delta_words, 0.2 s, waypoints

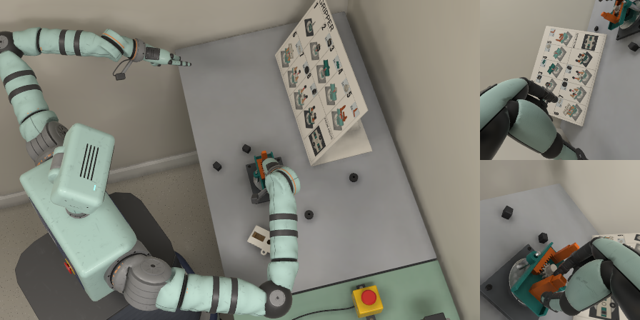R -37 1731 796, 2 100 4, -24 -4 97, 13, tips 12 22 104, 13 57 105, 6 37 61. L -310 1615 1116, 32 89 33, -94 26 22, 61, tips 13 11 103, 13 -89 104, 5 -37 63. Base. Camera 1838, -6 89 44, 100 7 0

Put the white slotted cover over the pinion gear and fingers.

R up 15t500500500i500500500m500500501 L right 0 close 1t500500500i500500500m500500500 B500500500
